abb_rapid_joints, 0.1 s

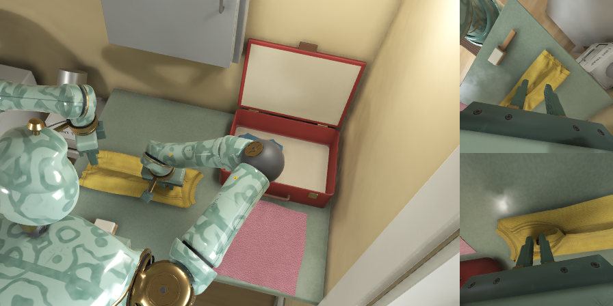R joints 120 25 -124 119 -120 70 -108, 455 -102 41, 21 1 -98, -8 100 -1, 13. L joints 100 29 -77 116 140 -127 73, 418 87 162, 0 0 -100, 86 50 0, 33. Torso joints 252. Base. Camera -136 -354 1114, 57 8 -81, 25 -96 8
T_ROB_R: MoveAbsJ [120.3,24.9,-124.2,119.3,-119.9,69.7,-108.3], vmax, fine, tool0;
T_ROB_R: g_MoveTo 13.3;
T_ROB_L: MoveAbsJ [100.1,28.9,-77.0,116.4,139.8,-126.9,73.1], vmax, fine, tool0;
T_ROB_L: g_MoveTo 32.9;
Set_torso [252.3];
Set_base [0.0,0.0,0.0];

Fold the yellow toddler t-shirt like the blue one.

T_ROB_R: MoveAbsJ [120.3,25.1,-124.3,119.7,-120.7,69.6,-107.6], vmax, fine, tool0;
T_ROB_R: g_MoveTo 8.3;
